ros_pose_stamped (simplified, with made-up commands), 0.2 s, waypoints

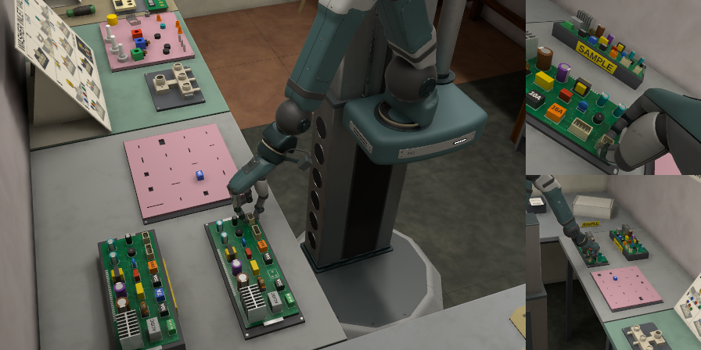R 173 -429 34, 19 0 -98, -5 -100 -1, 1, tips 16 36 124, 16 58 125, 7 45 63. Base. Camera 970 -690 909, -70 25 -67, 35 94 0
pose: {position: {x: 0.1727, y: -0.4293, z: 0.0341}, orientation: {x: -0.995, y: 0.027, z: -0.098, w: 0.001}}
gripper: {position: 0.0008}
thumb: {thumb_x: 0.0161, thumb_y: 0.0357, thumb_z: 0.1238}
index: {index_x: 0.0162, index_y: 0.0579, index_z: 0.1250}
middle: {middle_x: 0.0065, middle_y: 0.0450, middle_z: 0.0631}
base: {forward: 0.0000, left: 0.0000, turn_left: 0.000}

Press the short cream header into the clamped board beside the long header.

pose: {position: {x: 0.1725, y: -0.4289, z: 0.0332}, orientation: {x: -0.995, y: 0.026, z: -0.099, w: -0.001}}
gripper: {position: 0.0000}
thumb: {thumb_x: 0.0169, thumb_y: 0.0457, thumb_z: 0.1202}
index: {index_x: 0.0177, index_y: 0.0475, index_z: 0.1213}
middle: {middle_x: 0.0065, middle_y: 0.0451, middle_z: 0.0630}
base: {forward: -0.0001, left: 0.0000, turn_left: 0.000}
